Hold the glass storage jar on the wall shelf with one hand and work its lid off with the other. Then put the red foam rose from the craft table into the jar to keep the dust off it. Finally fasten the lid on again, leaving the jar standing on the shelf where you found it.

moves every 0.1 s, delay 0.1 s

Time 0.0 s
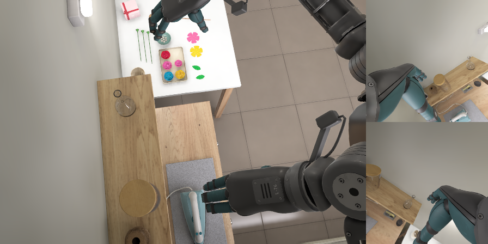C576 R496659349500600500401500486096t515488623i521606624m504606625r487607622e571666402 L524634256499600500599501516096t515512623i521394624m504394625r487393622e583615180

hold
Lt500501499i500498499
Lt500508497i500491496m500495498r500498499
Lt499515492i500485491m500486492r500491495
Lt501520487i500479486m500484489r500485490
Lt502517486i500483486m500485488r500483488
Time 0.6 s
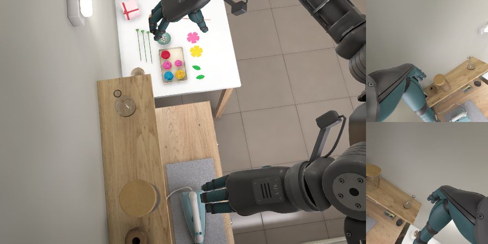C576 R496659349500600500401500486096t515488623i521606624m504606625r487607622e571666402 L524634256499600500599501516096t515519620i521388621m504389623r487390620e583615180

Lt499510490
Lt499506494i500495495m500492493r500492494
Lr500494495
hold
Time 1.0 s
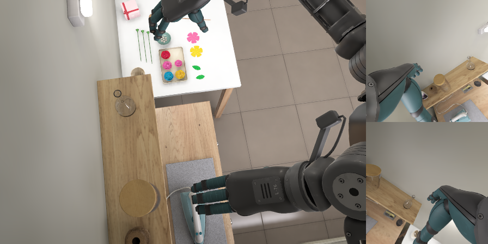C576 R496659349500600500401500486096t515488623i521606624m504606625r487607622e571666402 L524634256499600500599501516096t515536607i521371608m504373611r487373608e583615180

Rt500499499i500502499
Rt500492497i500509496m500505498r500503499
Rt498485492i500516491m500514492r500510495
Rt499480487i500524484m500516488r500514491
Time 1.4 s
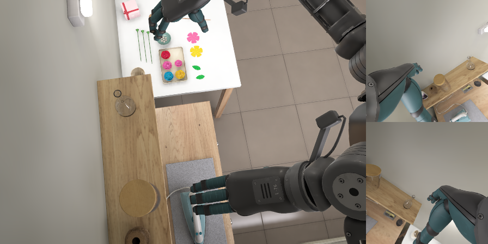C576 R496659349500600500401500486096t515486622i521606624m504607625r487607621e571666402 L524634256499600500599501516096t515536606i521370607m504370608r487369605e583615180

Rt499483487i500518486m500515488r500520485
Rt499490490m500512490r500514488
Rt501496495i500504495m500508494r500510492
hold
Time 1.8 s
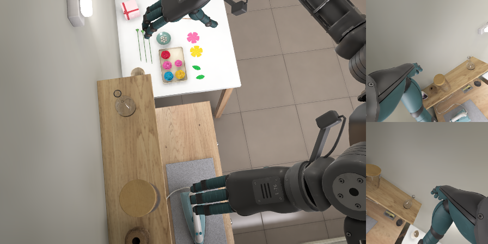C576 R496659349500600500401500486096t514465608i521628609m504626611r487627608e571666402 L524634256499600500599501516096t515536606i521370607m504370608r487369605e583615180

hold
B500496502
B500484508
B500469515
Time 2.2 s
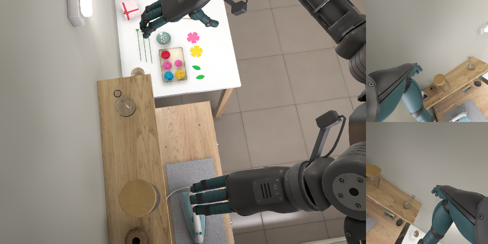C576 R496659349500600500401500485096t515464606i521630607m504630608r487631605e571666402 L524634256499600500599501516096t515536606i521370607m504370608r487369605e583615181

B499455522
B499446526
B498442529
B496442529
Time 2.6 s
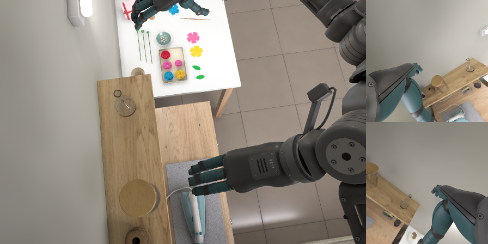C576 R489659358500600500402500480096t515464606i521630607m504630608r487631605e561666415 L522634267500600500598500521096t515536606i521370607m504370608r487369605e586616194

B495447526
B496456521
B497470515
B498485508
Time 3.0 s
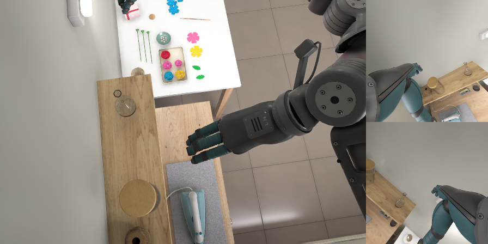C576 R481658369500600500404500472096t515464606i521630607m504630608r487631605e549666431 L521634281499600500596501529096t515536606i521370607m504370608r487369605e590615213

hold
hold
hold
hold
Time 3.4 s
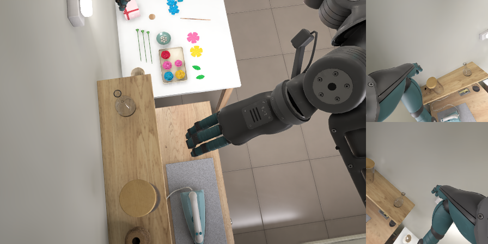C576 R480659370500600500404500471096t515464606i521630607m504630608r487631605e546666434 L521634283499600500595501530096t515536606i521370607m504370608r487369605e591615217

hold
hold
R500502500 L500502500
R500508500e500508500 L500508500e500508500
R500516500e500517500 L500516500e500517500
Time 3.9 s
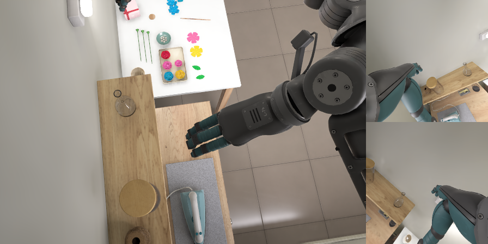C576 R480659370500600500404500471096t515464606i521630607m504630608r487631605e547666434 L521635283499600500595501530096t515536606i521370607m504370608r487369605e591616216

R500523500e500522500 L500523500e500522500
R500526500e502523502 L500526500e500523499
R500526500e502523502 L500526500e500523499
R500523500e500523500 L500523500e500523500
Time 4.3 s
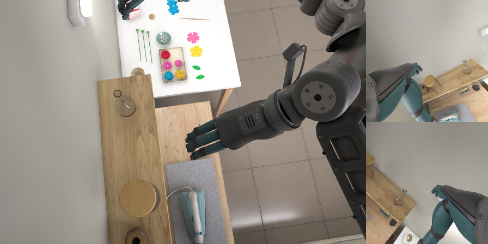C576 R480669370500600500404500471096t515464606i521630607m504630608r487631605e547674434 L521645283500600500595500530096t515536606i521370607m504370608r487369605e591624216

R500522500e499523499 L500521500e500522500
R500522500e500522500 L500522500e500522500
R500522499e500521500 L500522500e500522500
R500522500e500522500 L500522500e500522500
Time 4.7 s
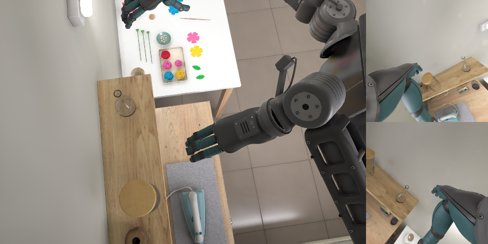C576 R480679370500600500404500471096t515464606i521630607m504630608r487631605e547684434 L521655283499600500595501530096t515536606i521370607m504370608r487369605e591633216

R500521500e500522500 L500521500e500522500
R500519500e499521499 L500519500e500521501
R500514500e497519497 L500514500e501519502
R500507500e498510498 L500507500
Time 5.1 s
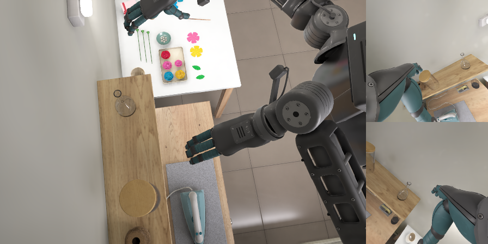C576 R480688370500600500404500471096t515464606i521630607m504630608r487631605e547693434 L521663283500600500595500530096t515536606i521370607m504370608r487369605e591643216

Re499502499
hold
hold
hold
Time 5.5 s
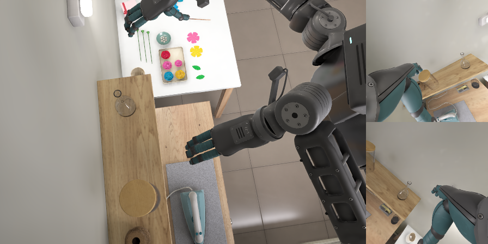C576 R480688370500600500404500471096t515464606i521630607m504630608r487631605e546696434 L521664283499600500595501530096t515536606i521370607m504370608r487369605e591645217

R501502495498501501500t500503503i500495504m500496503r500495504 L498501499t500497503i500504504m500503504r500504503
R502504489496503501500t500510509i500488509m500489509r500489509 L496503498500501500500t500490509i500512510m500512510r500512510
R503507481492506502500t500507507i500497502m500499501r500494505 L494505496t500488510
R504510474489509504500t501514508i500492504m500496501r500495503 L491506495500502500500t500493506i500503501m500501500r500506505
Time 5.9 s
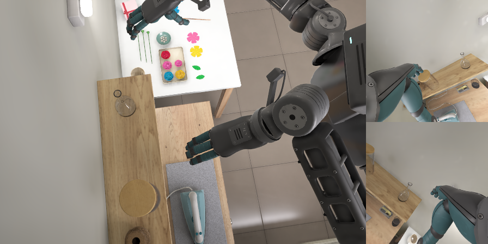C576 R480690366498600494403497475096t515471613i521622613m504623614r487623612e547697434 L520665282500600500596501529096t515529614i521379615m504379616r487378613e591646216

R506512469487510505500t500501500i500496503m500496503r500497502 L487508493500502500500t500486506i500508503m500503500r500503502
R507512465486510505500t500499499i500497503m500496504 L484510491500503500500t500502498i500502501m500502502
R506513464485511504500t500496498i500499502m500497503 L481512490500503500500t500503498
R506514465485511504500t500499500m500498502 L479512489500503500500t500505498
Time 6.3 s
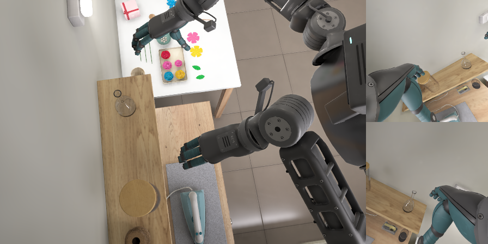C576 R482694353490597478401488490096t515473614i521619616m504621616r487620613e547699434 L514668279500600500597500526096t515522617i521384617m504381617r487381614e589649215

R507513465485511505500t500502502 L478513488500504500500t500498501m500501500
R507513465485511505500t500512506i500491504m500495502 L478514488500504500500t500483507i500510504m500507502
R506513464485511504500t500501501i500499500m500499500 L478514488500504500500t500499500i500500501m500501500
R506513464485511504500t500499499i500501499m500501500 L478513488500504501500t500503499m500499500
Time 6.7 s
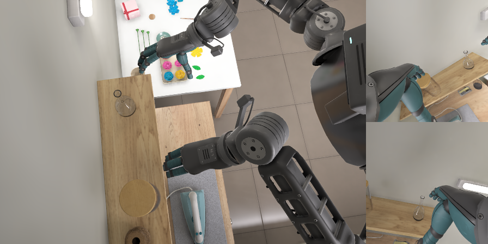C576 R485700337479589460402481510096t515479618i521615618m504617618r487620614e545704432 L505674274500600500598500521096t515517619i521387619m504385619r487381615e586653213

R507513464485511505500i500505498e486513483 L478513488500504501500i500495498
R507514464485511505500m500501500e485514480 L479514488500503500500
R506514464486511504500 L478514488500503500500
R506514464486511504500 L478514488500504500500
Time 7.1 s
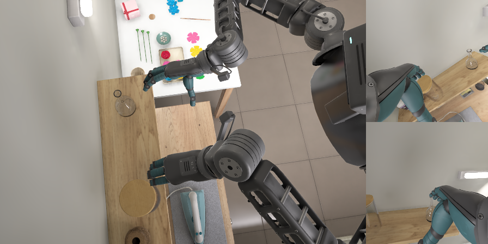C576 R487705322466577446407479529096t515475616i521619616m504619618r487620614e539709424 L496679269500600500599500516096t515524617i521383617m504383618r487381615e584658212

R507514464485511505500 L478514489500504501500
R507514464485512505500 L479513489500504501500
R506514464485512505500e485520459 L478513488500504500500
R506514463486511505500e488519457 L478513488500504500500
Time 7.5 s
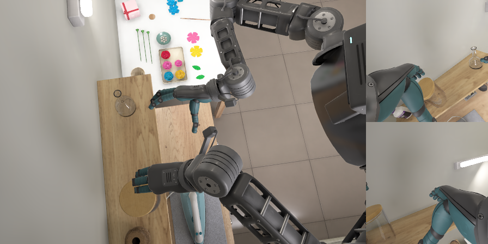C576 R490710306452562438415482549096t515475616i521619616m504619618r487620614e532719409 L487685263500600500600500510096t515524617i521383617m504383618r487381615e581662212

R507513463486511505500e490518455 L478514488500503500500
R507514463485511504500 L478513488500503501500
R506514463485511504500 L478514488500504501500
R505514462486511505500 L479513489500504500500
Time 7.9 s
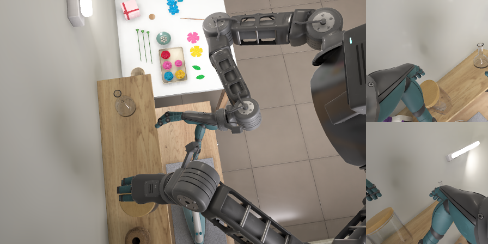C576 R492715290438545436425489565096t515475616i521619616m504619618r487620614e528727390 L477691258500600500600500504096t515524617i521383617m504383618r487381615e577667213

R501515459486511505500e510528447 L480512489500503500500
R495517457487510504500e519535445 L483511491500503500500
R485516460491507503500e517524455 L486509492
R476514467495504502500e508507469 L489507494500502501500
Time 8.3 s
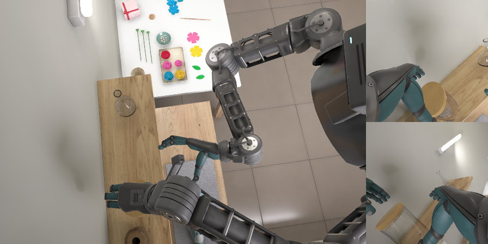C576 R491722272426529439436499577096t515475616i521619616m504619618r487620614e532738368 L469696254501600500600499499096t515524617i521383617m504383618r487381615e573671216

R476509478 L491504496
R483506486 L495503497
R491502494 L498502499
hold
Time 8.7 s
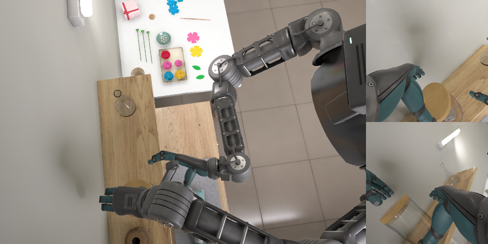C576 R483725264424526440438500579096t515475616i521619616m504619618r487620614e535740358 L466697252500600500600500498096t515524617i521383617m504383618r487381615e572673218

L500500500
hold
hold
hold
R494502496 L500503500t500498501i500503502m500503502r500503502
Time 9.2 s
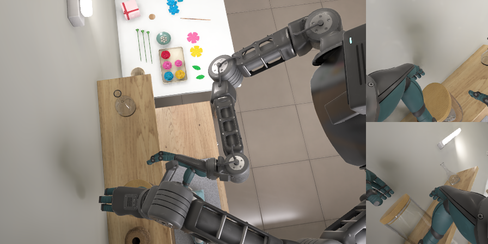C576 R482725264424526440438500578096t515475616i521619616m504619618r487620614e535740358 L466698252500600500600500498096t515524617i521383617m504383618r487381615e572673218

R487504492 L501507500501501499500t500496502i500502501m500501500
R480506488 L502512499t500485505i500507503m500504501
R476508485e500493488 L502514499t500497501i500501500m500500501
R474510483e500492486 L501515500t500491503i500506502m500503501
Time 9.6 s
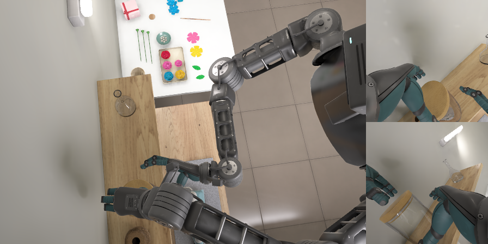C576 R476727260424526440438500578096t515475616i521619616m504619618r487620614e535739355 L467701252501600501600500497096t515516620i521388619m504385619r487384616e572674217

R476509483e501493485 L500514500t501483504i500510504m500506502
R481507487e501495487 L500512500t500506498i500498500m500500501
R487504490e501495490 L500508500t500504498i500496498m500499500r500503502
R493502495 L500504500t500516494i500492497m500496499r500501500
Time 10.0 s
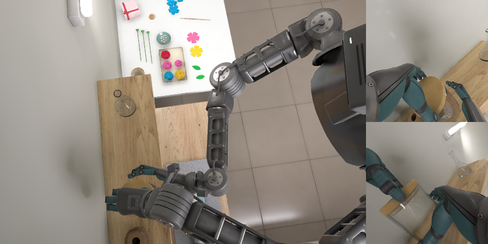C576 R467731253424526440438500578096t515475616i521619616m504619618r487620614e535736349 L467707252501600500600499497096t515512622i521391621m504388621r487384617e572676215

R498501498 Lt500508497
Lt500505499r500499499
R500500500
Rt500502502i500493504m500494504r500494504 Lt500495503i500506504m500505504r500504503
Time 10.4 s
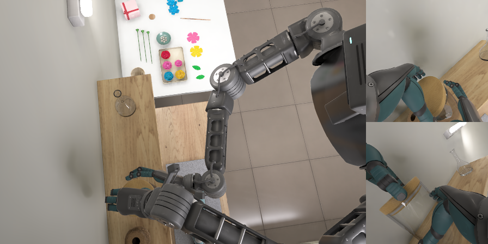C576 R466731252424526440438500578096t515475616i521619616m504619618r487620614e536735347 L467707252500600500600500497096t515522618i521385619m504385620r487385617e572677214

Rt500512507i500487508m500488507r500488508 Lt500486506i500512506m500512505r500511505
Ri500488507m500488507r500488507 Lt500486505i500513505m500512504r500511504
Ri500487505m500488504r500487504 Lt500488504i500513503m500512502r500511502
Ri500487502m500488501r500487501 Lt500499500i500509501r500507501
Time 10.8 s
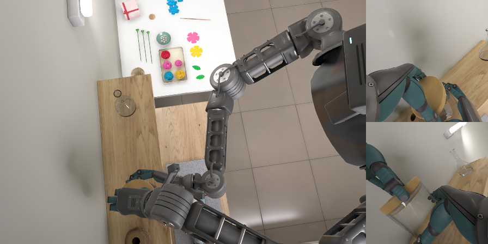C576 R466731252424526440438500578096t515484621i521607623m504608625r487608621e536735347 L467707252500600500600500497096t515510623i521397625m504396625r488396621e572677214

Rt500501501i500501500m500488501r500488500 Lt500499500i500506502m500503501r500507500
Rt501519505i500497502m500498501r500499500 Lt501478503i499515503m500507501
Rt502540505i500488503m500496501r500504500 L500500500t502458502i499524503m500512501r500503500
Rt503557503i499473504m500492501 Lt502453499i499529502m500514500
